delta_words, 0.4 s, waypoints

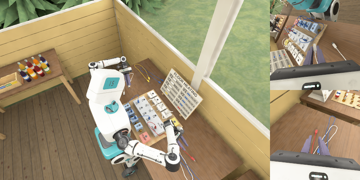R 286 1272 371, 51 76 -41, -67 5 -74, 30. L -167 1240 999, 18 69 -70, -83 49 27, 15. Base. Camera 1383, -7 80 60, 100 8 0

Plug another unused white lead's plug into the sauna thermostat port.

R down 22 near 9 tipnear 8 ccw 2 tipright 6 L right 67 up 36 near 31 tipaway 9 cw 22 tipright 25 close 15 B500500500
